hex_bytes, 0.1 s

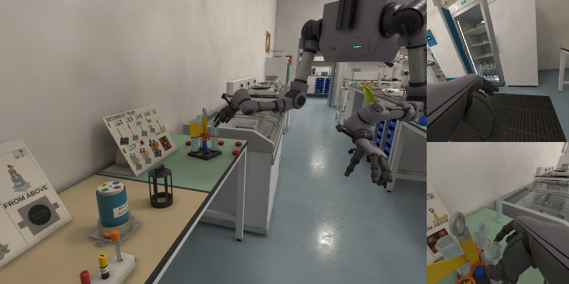R 13 308 1354, -57 81 -10, -8 7 99, 27, tips 15 17 124, 23 73 126, 5 45 63, -12 43 56, -28 40 51. L 495 353 765, -34 89 -31, -28 21 93, 96, tips 15 12 123, 26 -105 124, 5 -106 125, -16 -106 122, -40 -102 103. Base. Camera 1284, 0 29 96, 100 0 0

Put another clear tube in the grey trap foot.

800800800800800800A468008008008008008008008058178007F281D8007FF80F800800800800800800000800800800800800800800800800800800800800800800800800800
